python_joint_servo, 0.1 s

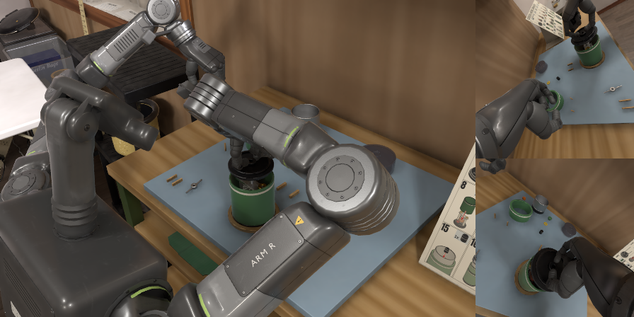R joints 141 22 -91 112 -88 88 -88, 440 -2 160, -1 4 -100, 100 -2 -1, 8, tips 18 30 107, 18 61 109, 6 45 63, -10 43 57, -22 42 51. L joints 115 51 -66 79 113 -94 -30, 536 255 185, -1 1 -100, -38 93 1, 4, tips 17 -33 107, 18 -61 108, 7 -43 74, -10 -40 66, -22 -39 60. Torso joints 149. Base. Camera -84 -587 745, 52 62 -59, 74 -67 -6
right.servo_j([2.465, 0.378, -1.597, 1.952, -1.541, 1.528, -1.529])
right.gripper.move(0.008)
right.move_thumb(0.018, 0.030, 0.107)
right.move_index(0.018, 0.061, 0.109)
right.move_middle(0.006, 0.045, 0.063)
right.move_ring(-0.010, 0.043, 0.057)
right.move_little(-0.022, 0.042, 0.051)
left.servo_j([2.004, 0.887, -1.150, 1.387, 1.977, -1.634, -0.515])
left.gripper.move(0.004)
left.move_thumb(0.017, -0.033, 0.107)
left.move_index(0.018, -0.061, 0.108)
left.move_middle(0.007, -0.043, 0.074)
left.move_ring(-0.010, -0.040, 0.066)
left.move_little(-0.022, -0.039, 0.060)
torso.move(0.149)
base.move(0.000, 0.000, 0.000)

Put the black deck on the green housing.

right.servo_j([2.461, 0.377, -1.599, 1.955, -1.545, 1.526, -1.526])
right.gripper.move(0.000)
right.move_thumb(0.018, 0.039, 0.102)
right.move_index(0.020, 0.050, 0.103)
right.move_middle(0.006, 0.045, 0.064)
right.move_ring(-0.011, 0.043, 0.056)
right.move_little(-0.021, 0.042, 0.052)
left.move_thumb(0.018, -0.032, 0.107)
left.move_middle(0.006, -0.043, 0.074)
left.move_ring(-0.010, -0.041, 0.065)
left.move_little(-0.021, -0.039, 0.060)
